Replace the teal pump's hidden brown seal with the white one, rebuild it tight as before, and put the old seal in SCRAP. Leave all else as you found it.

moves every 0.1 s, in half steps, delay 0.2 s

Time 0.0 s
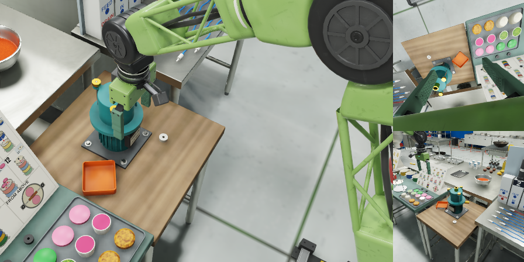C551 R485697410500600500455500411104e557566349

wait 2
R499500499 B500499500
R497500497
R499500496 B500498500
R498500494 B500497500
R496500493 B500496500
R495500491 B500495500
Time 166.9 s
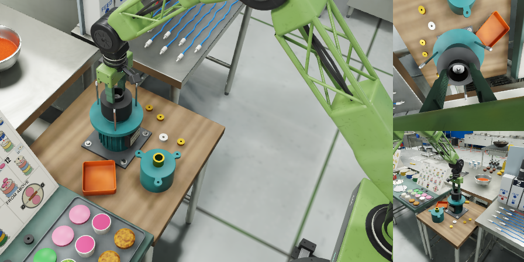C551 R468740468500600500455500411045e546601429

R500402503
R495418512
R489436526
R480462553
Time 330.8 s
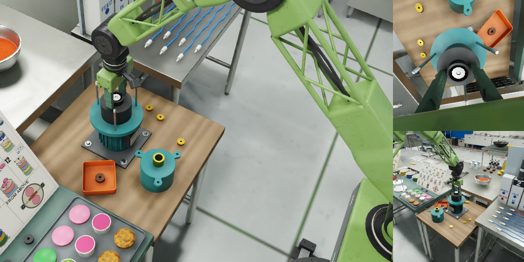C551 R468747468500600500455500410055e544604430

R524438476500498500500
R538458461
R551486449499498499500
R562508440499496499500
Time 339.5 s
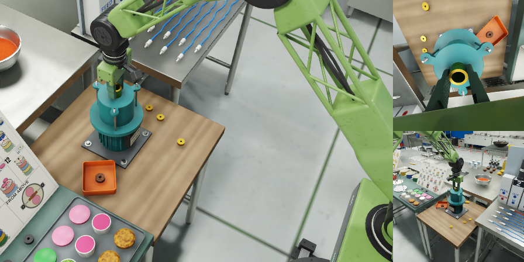C551 R468742468500600500463500407034e545602429

hold
R500504500500498500510
hold
hold
hold
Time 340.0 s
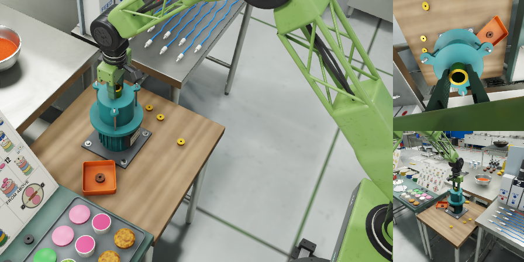C551 R468743468500600500464500407042e545602429

R500492500500502500500
R500480500500504500500
R500466500500506500500
R500456500500506500500
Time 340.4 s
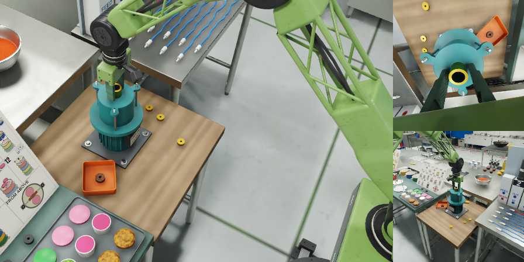C551 R468741468500600500463500407044e546601429

R506452510500506500492
R518450527500508500500
R533460549500508500500
R548478572500506500500
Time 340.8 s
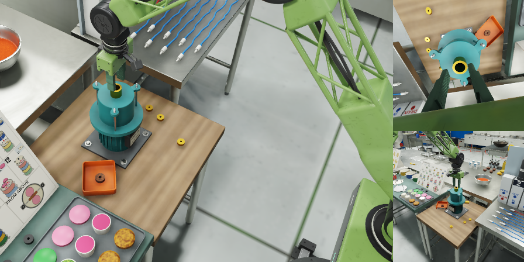C551 R470730471500600500458500409036e551596428

R554504585500506500500
R553532584500508500500
R547560574499508499500
R542576562500506500500
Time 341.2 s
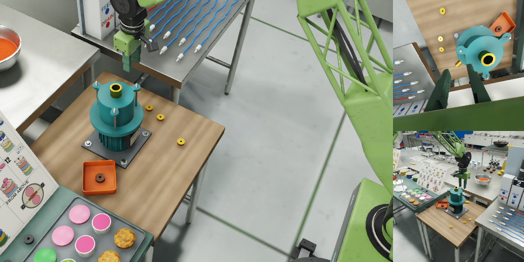C551 R480731488500600500453500412036e557596438

R534588550500506500500
R526596541500508500500
R519602531501508499500
R516604524501506499500
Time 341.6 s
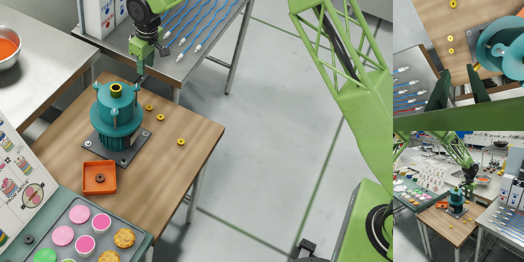C551 R488750499500600499448499414036e555606450

R513606518501506501500
R509608513501506501500
R505604509500506500500
R502596506500508500500
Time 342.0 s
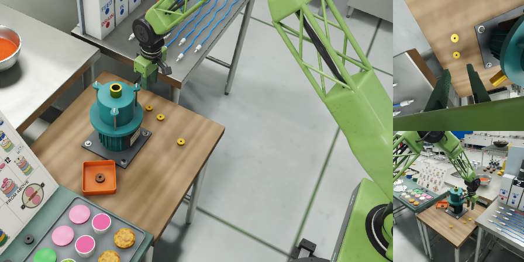C551 R491773504500600500444500417036e548620459

R503580503500508500500
R501558501500506500500
R501536501501506501500
R500518500
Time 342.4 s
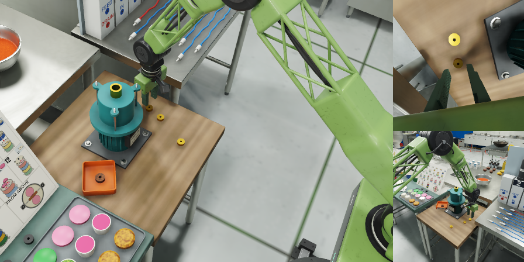C551 R492791505500600499440500420036e542632465

R500508500500502500500
R500504500
hold
hold
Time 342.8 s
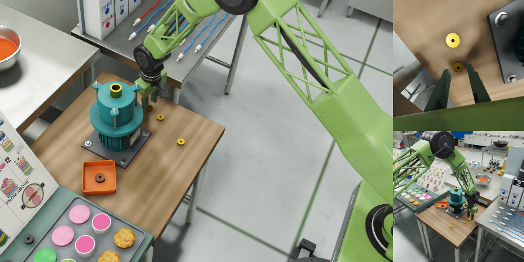C551 R492794505500600500438500422036e542634465

hold
R500516500
R500532500
R499532501
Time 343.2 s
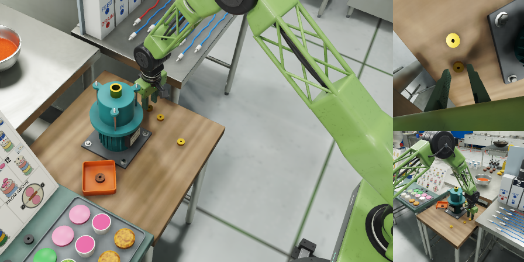C551 R492795505500600500438500421036e541635466

R500520500
hold
R500504500
R500500500500500500465
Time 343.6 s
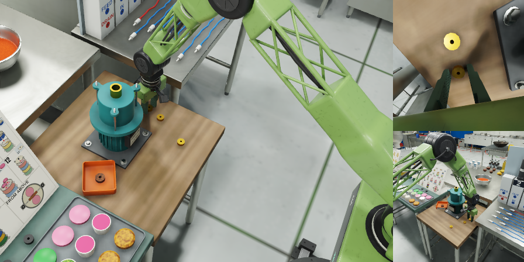C551 R492800505500600500438500421036e540639467

R500500500
hold
hold
hold
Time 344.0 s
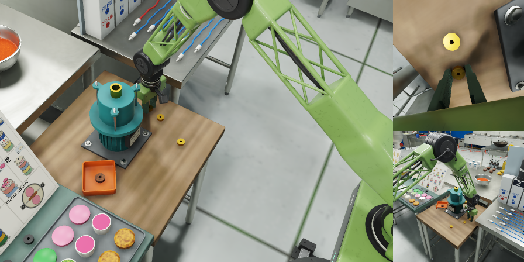C551 R492800505500600500438500421024e540639467

hold
hold
hold
R500488500500488500500
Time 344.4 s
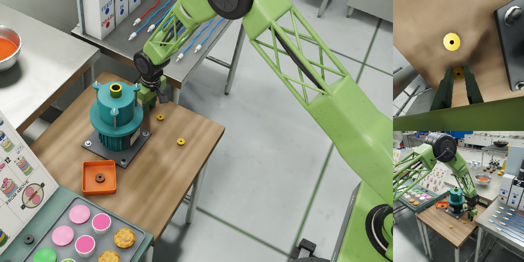C551 R492800505500600500438500421023e540639467

R500474500500476500500
R500458500500470500500
R499448499500466500500
R499438499500464500500
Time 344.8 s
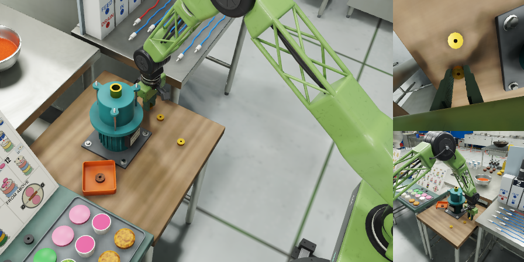C551 R492795505500600500451500413023e541635466

R497434497500466500500
R495432497500466500500
R493432495500464500500
R493432495500464500500
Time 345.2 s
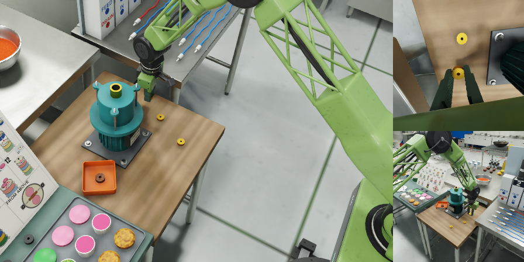C551 R491781504500600500475500403023e546625462

R492434494499466499500
R489432491500466500500
R486434491500466500500
R484434488500466500500
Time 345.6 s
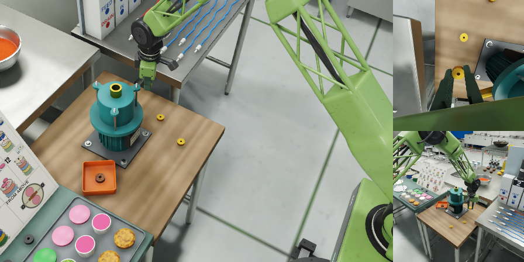C551 R489766503500600500502500400023e550615456

R481436488500466500500
R480438483500464500500
R476440482500464500500
R470444478500466500500
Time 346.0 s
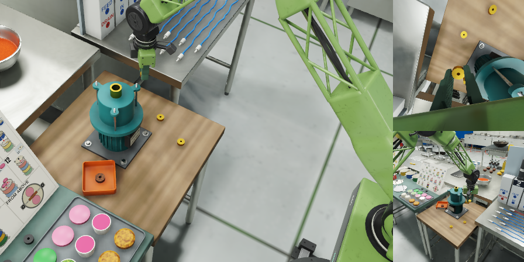C551 R485751500500600500529500404023e552608450

R467446475500466500500
R462452472500466500500
R457456469500466500500
R453464465500466500500
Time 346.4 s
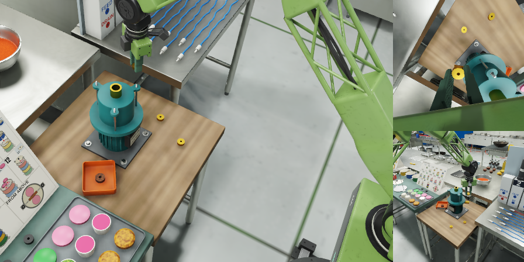C551 R478740494500600500553500415023e552604444

R451472463500464500500
R447484461500464500500
R447490461499466501500
R447500461499466501500
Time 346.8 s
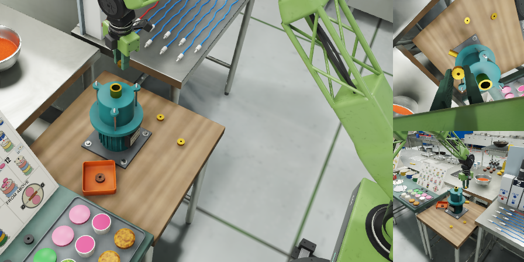C551 R467733486500600500574500433023e548604438

R451506463500466500500
R457510469500466500500
R467514475500464500500
R477512483500464500500
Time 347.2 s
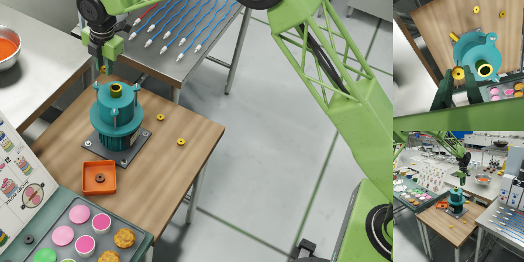C551 R456734478500600500589500455023e542608433

R485512489499468501500
R493512495499476501500
R499512499500484500500
R501508499
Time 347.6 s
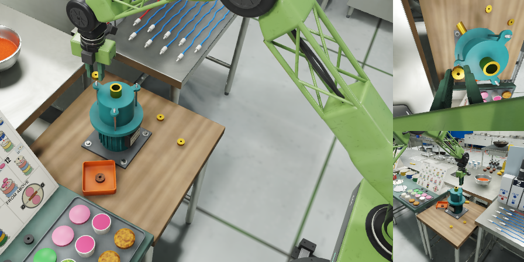C551 R453737476500600500597500477023e539610432

R500504500
hold
hold
hold
hold
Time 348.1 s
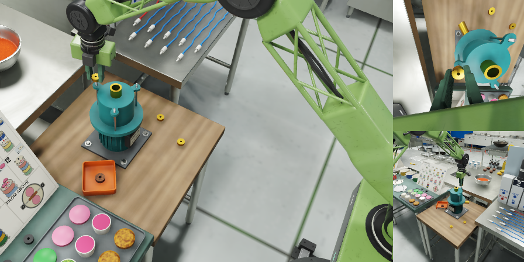C551 R453738476500600500598500480023e539611433

hold
R501504499
R501510499
R500514500
R500516500500498500500
R500514500
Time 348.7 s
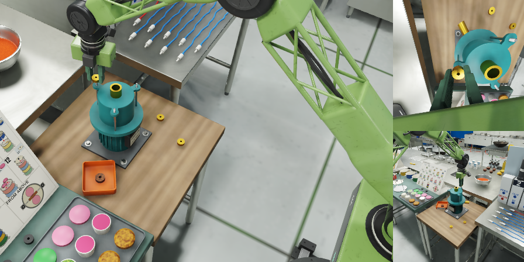C551 R453739476500600500598500480023e538612433

R500510500
hold
R500502500
hold
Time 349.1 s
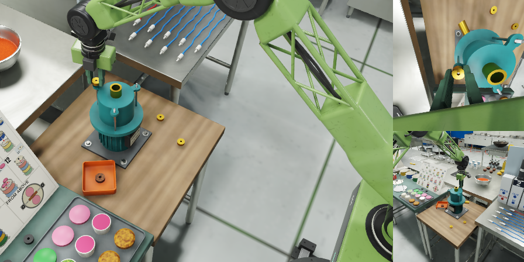C551 R453742476500600500598500481023e537613433

hold
R500502500500516500500
R500502500500534500500
R500502500500554500500
R500502500500572500500
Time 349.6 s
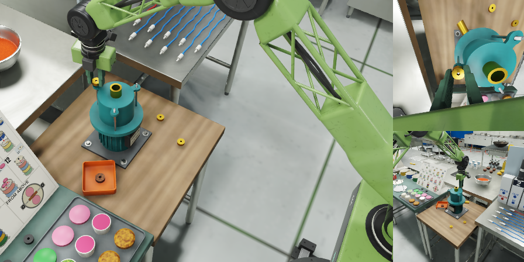C551 R453742476500600500595500469023e537613433

R500502500500582500500
R500502500500584500500
R500502500500582500500
R500502500500582500500
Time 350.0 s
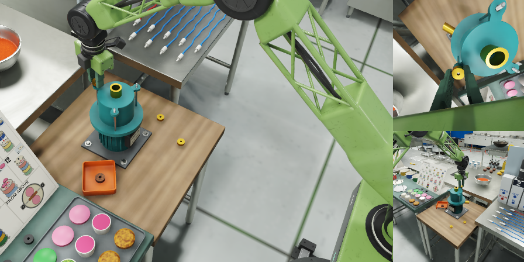C551 R453742476500600500562500422023e537613433

R500502500500582500500
R500502500501582499500
R500502500501582499500
R500502500500582500500
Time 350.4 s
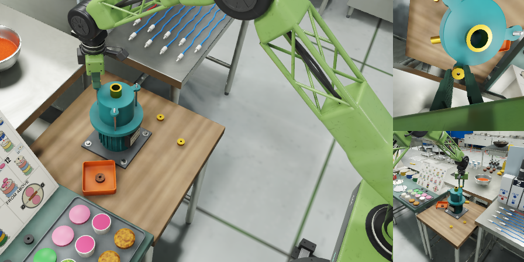C551 R453742476500600500505500400023e537613433

R500502500500582500500
R500502500500582500500
R500502500500582500500
R500502500500582500500
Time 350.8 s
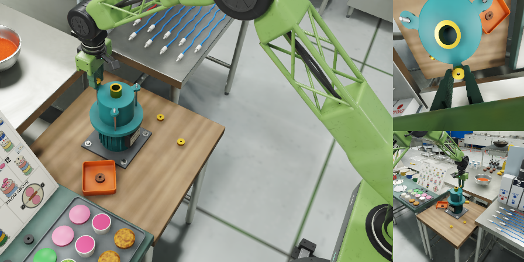C551 R453742476500600500446500416023e538613433

R500502500500582500500
R500502500500582500500
R500502500500582500500
R500502500499582499500
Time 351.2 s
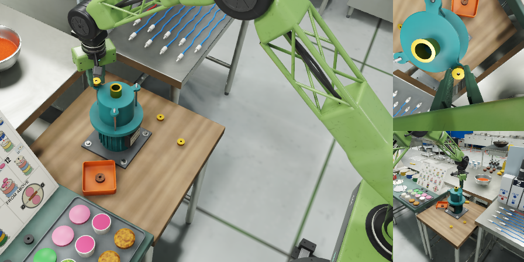C551 R453742476500600500407500464023e538612433

R500502500499580499500
R500502500500580500500
R500502500501582499500
R500502500500582500500
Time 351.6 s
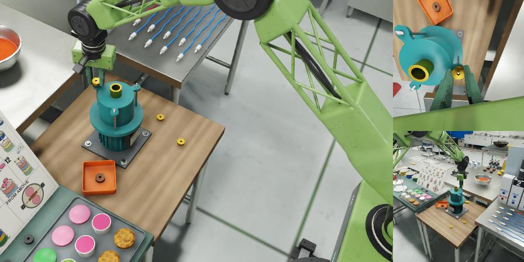C551 R453742476500600500403500525023e538613433

R500502500500582500500
R500500500499582499500
R500500500500580500500
R500500500500580500500
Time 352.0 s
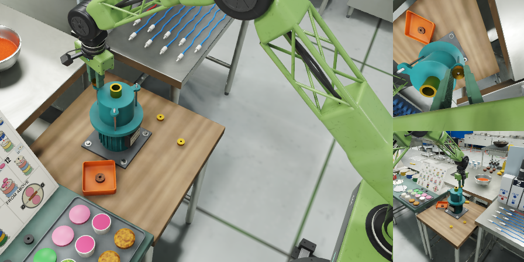C551 R453742476500600500436500577023e538613433

R500500500499582499500
R500500500499582499500
R500500500500566500500
R500500500500532500500
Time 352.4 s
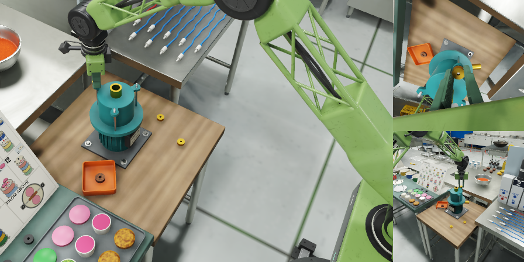C551 R453742476500600500493500600023e538613433

R500500500499508499500
hold
R500500500500500500500
hold
hold
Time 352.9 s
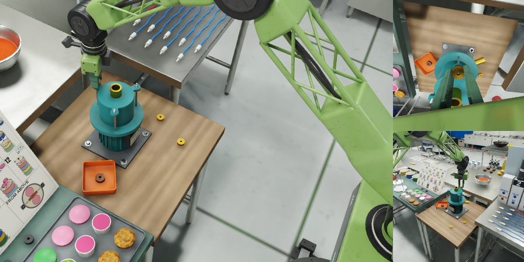C551 R453742476500600500507500600023e538613433

hold
hold
R500502500
hold
hold
R500502500500500500511
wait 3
R500500500500494500500
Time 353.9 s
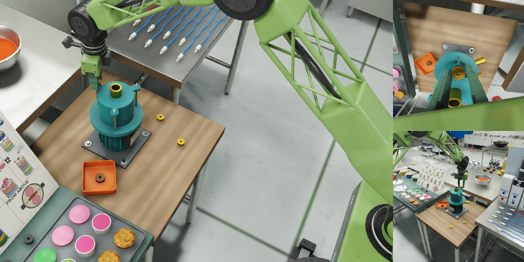C551 R453743476500600500507500600034e537613433

R500498500500480500500
R500498500500460500500
R500498500500438500500
R500500500500424500500
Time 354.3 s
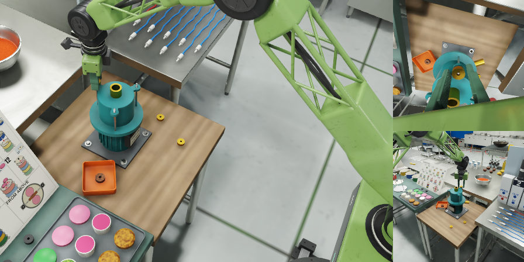C551 R453742476500600500491500600034e538613433

R500500500500420500500
R500500500500420500500
R500500500500422500500
R500500500500422500500
